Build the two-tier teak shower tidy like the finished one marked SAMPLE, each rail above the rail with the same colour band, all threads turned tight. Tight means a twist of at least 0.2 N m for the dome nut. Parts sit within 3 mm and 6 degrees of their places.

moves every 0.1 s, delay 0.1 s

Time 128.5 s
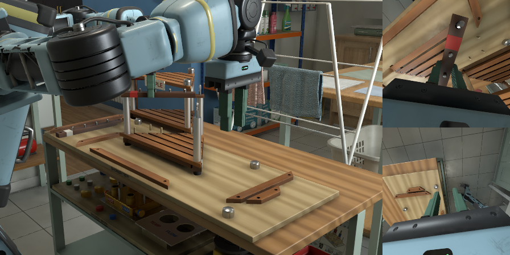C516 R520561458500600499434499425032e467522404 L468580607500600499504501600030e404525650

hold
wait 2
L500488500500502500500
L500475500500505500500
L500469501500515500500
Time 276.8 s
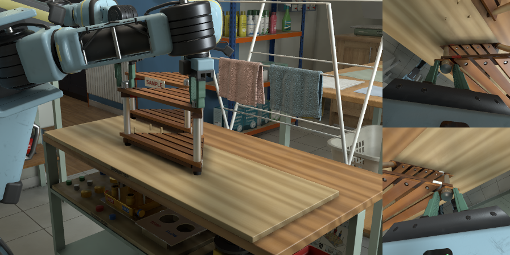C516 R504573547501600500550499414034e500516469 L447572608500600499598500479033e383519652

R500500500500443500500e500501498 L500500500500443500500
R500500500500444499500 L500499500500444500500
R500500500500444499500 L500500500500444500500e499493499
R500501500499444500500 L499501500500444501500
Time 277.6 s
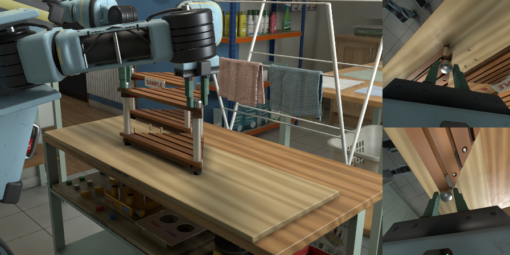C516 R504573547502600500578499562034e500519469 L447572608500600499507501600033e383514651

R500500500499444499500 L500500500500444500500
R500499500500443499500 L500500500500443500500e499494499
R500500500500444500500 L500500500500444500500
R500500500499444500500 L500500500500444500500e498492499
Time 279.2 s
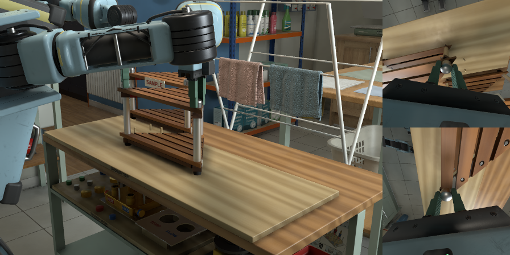C516 R504573546501600499561500579027e500519469 L447572608500600499482501598026e383513651

R500500502501556500500 L501500500500557500500e501506501
R500500502501557500500e499494499 L501500499499557499500
R500500502501557500500 L501500499499557499500
R500500502501556500500 L501501499500557500500
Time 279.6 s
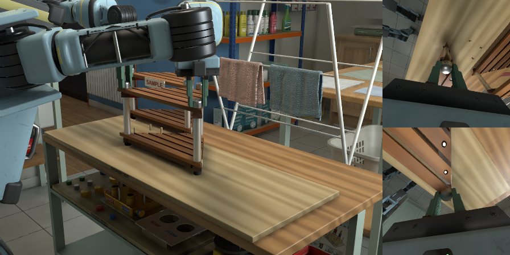C516 R504573546501600499600499505027e500518469 L447572608500600499563501578026e383516651

R500500502502555500500 L501501499500557500500e502504500
R500500502502556500500 L501501499499558500500
R500500502501557501500e499495500 L501501499499557499500
R500500502501557501500 L501501500499557499500
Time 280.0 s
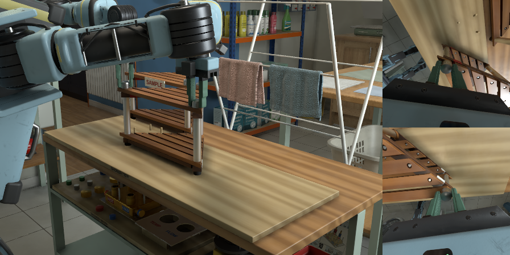C516 R504573546502600500570498429027e500517469 L447572608499600499600501504026e383518652

R500500502501556500500 L501501500500557499500e500504501
R500500501501556500500 L501501500500557499500
R500500501501556501500e499495499 L501501500500557499500
R500500501501557501500 L501501500500557500500
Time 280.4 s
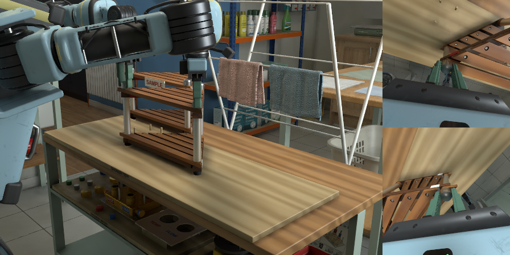C516 R503573546502600499492499400027e500515469 L447572608500600499568500427026e383520652

R500500501501557500500 L501501500499557500500e500503500
R500500501501556500500 L501501500499556499500
R500500501501556500500 L501501500500557499500
R500500501501542500500 L501501500500542499500
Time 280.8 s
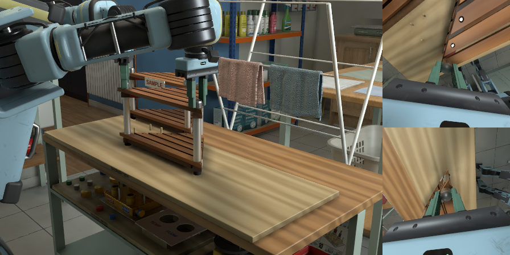C516 R504573546501600499420501440027e499513469 L447572608499600499490499400026e383521652

R500500501501519500500 L501501500500519500500
hold
hold
R500500501500476500510e500499500 L501501500500476500510e499496500
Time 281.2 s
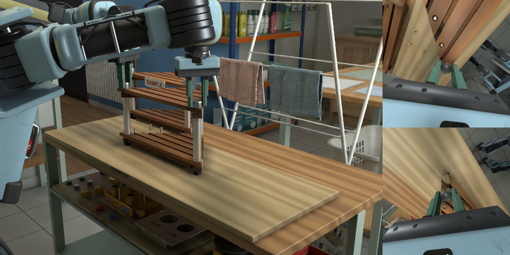C516 R504573546501600499403501475027e499512469 L447573608499600499453499412026e384523652

R500500501500452500507 L501501500500453500508
R500500501500443499500 L501501500500444500500
R501500500500443499500 L500500500500443500500e499495500
R500500499500444500500 L500499500500443500500
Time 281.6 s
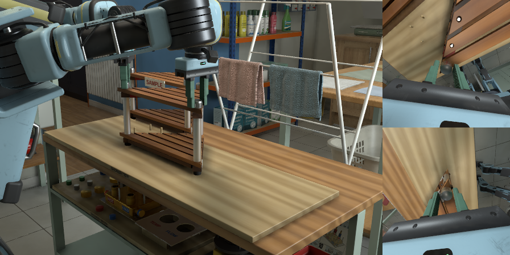C516 R504573547501600500432501427034e499513469 L447573608499600499507499400034e384522652

R500500499500444500500 L499500500500443500500
R500500499499443499500e500502500 L500500500500443500500e500495500
R500500500499444499500 L500500500500444500500
R500500500500443499500 L500500500500444500500e500494499
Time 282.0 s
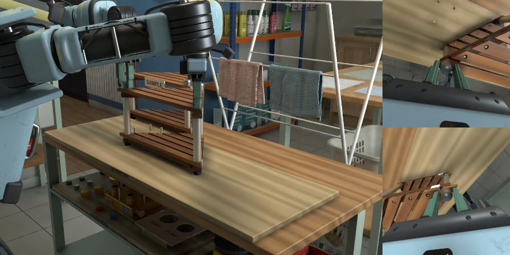C516 R504573547501600500510500401034e500515469 L447573608500600499580499440034e383520652

R500500500500443500500 L500500500500443500500
R500500500500444500500 L500499500500443501500e500494499
R500501500500444499500 L500500500499444501500
R500500500500443499500e500500500 L500500500500444500500
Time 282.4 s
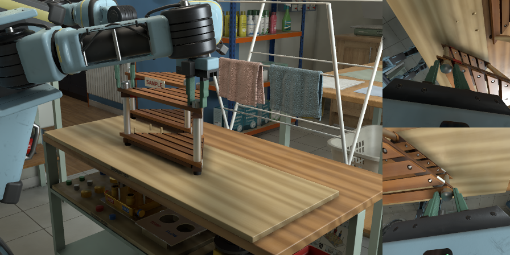C516 R503573547501600500582499442034e500517469 L447573608500600499598501522034e383517652

R500500500499444499500 L500500500500444500500e500495499
R500499500499444499500 L500500500500444500500
R500501500500443500500 L500500500500443501500e500493499
R500500500500443500500 L500500500500443501500
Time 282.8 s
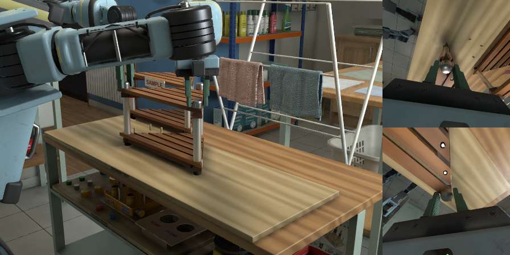C516 R503573547502600499597498524034e500518469 L447573608500600499548501588034e383516651

R500500500499443500500 L500499500500443500500
R500499500499444499500e500500501 L500499500500444500500e498493499
R500500500500444499500 L500500500500444500500
R500500500500443500500 L500500500500443500500e500493498
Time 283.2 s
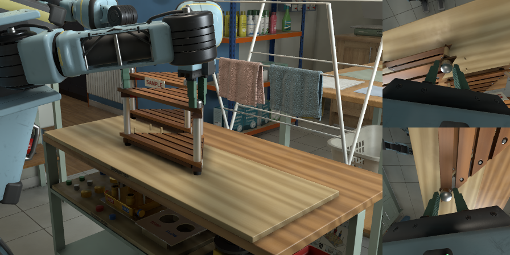C516 R504573547502600500546500589034e500520469 L447572608500600499466501594034e383513651

R500501500499443500500 L500501500500443500500
R500500501500444499500 L500500500500444500500e498492499
R500500500500444499500 L500500500500444500500
R500500499499447500467e500500500 L500499500500447500466
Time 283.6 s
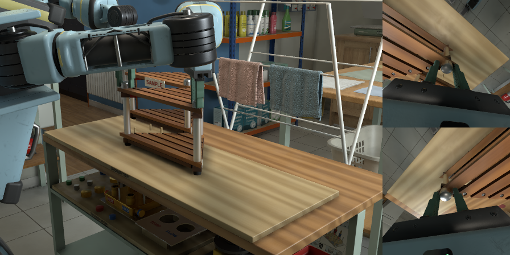C516 R504573547501600500463500593034e500521469 L447573608500600499406500535034e383510650

R500500500499482500500 L500500500500483500500
R500500501500528500500 L500501500500529500500
R500500501500553500500 L501501500499553500500e500507502
R500500501501560501500 L501501500499560500500
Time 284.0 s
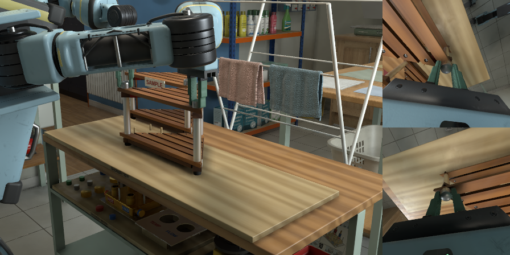C516 R504573547501600500442501581026e500521469 L447572608500600499401500513026e383510650

R500500501501559501500 L501501500500560499500e501506501
R500500501501559501500 L501501500500560499500
R500500501501559500500e499494500 L501501500500560499500
R500501501501558500500 L501501500500560499500
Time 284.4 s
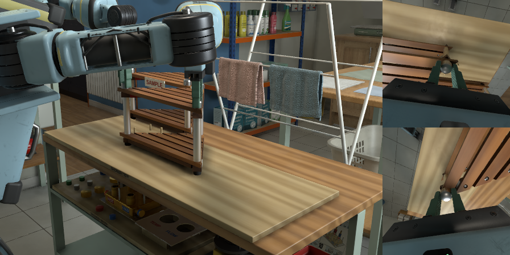C516 R504573546501600500528500596026e500521469 L447572608500600499448501585026e383512651

R500501501501558500500 L501501500499560500500
R500501501501559501500 L501501500500560500500e501505501
R500501501501559501500e500496500 L501501499500560499500
R500501501501558500500 L501501499499560499500
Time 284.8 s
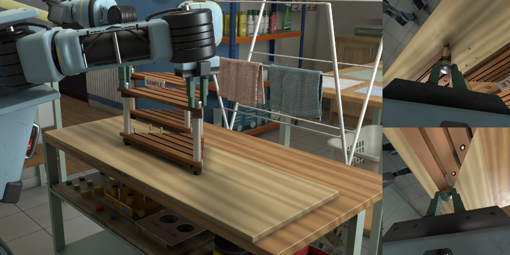C516 R504573546501600499592499539026e500519469 L447572608499600499534501594026e383515651

R500501501501558500500 L501501499499560500500e500505501
R500501501501557501500 L501501499500558500500
R500501501501556501500 L501501499500558500500
R500501501500556501500 L501501499500558500500e500504501
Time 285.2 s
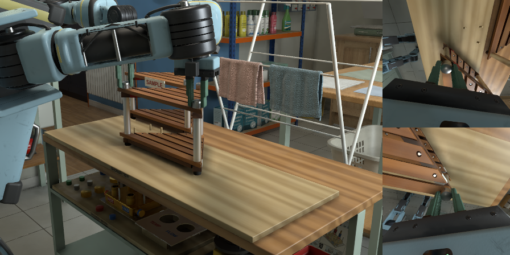C516 R504573546502600500589499455026e500517468 L447572608500600499594501534026e383517652

R500501501501556501500 L501501499499558500500
R500501501501556501500e499494500 L501501499499558500500
R500501501501556501500 L501501499500557499500
R500501501501556500500 L501501499500558499500
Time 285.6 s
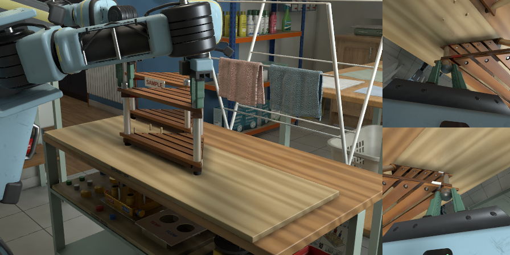C516 R503573546501600499526499403026e500515469 L447573608499600499587500451026e383519652

R500501501501545500500 L500501499499557500500e499503501
R500501501501524500500 L500501499499558500500
L500502499499557500500
L500502499499556500500e501505500
